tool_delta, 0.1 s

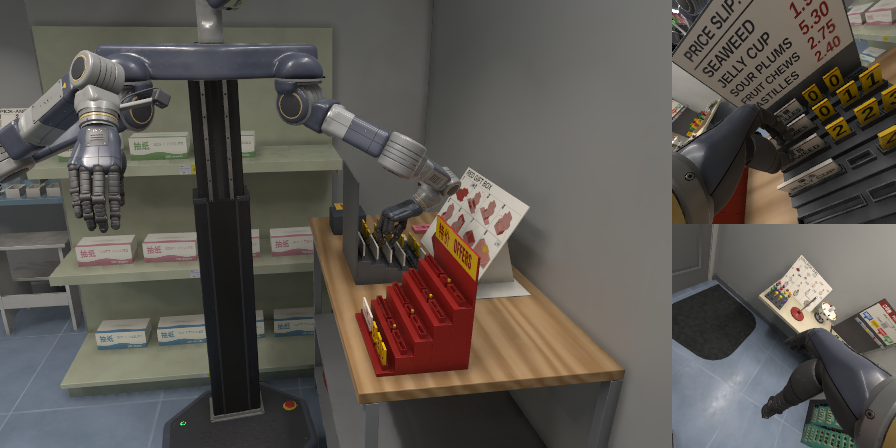R -363 285 818, 0 100 0, 25 0 -97, 96, tips 15 -12 123, 21 106 124, 4 106 125, -13 107 122, -28 104 102. L 157 585 1430, -23 97 -3, 96 23 13, 12, tips 15 -34 124, 24 -61 126, 6 -60 125, -10 -40 66, -21 -39 60. Base. Camera 700, 0 35 94, 100 -1 0

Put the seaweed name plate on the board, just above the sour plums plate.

R500500500500500500500 L500503514500500500501t500500500i500500500m500501500r500500500l500500500 B500500500
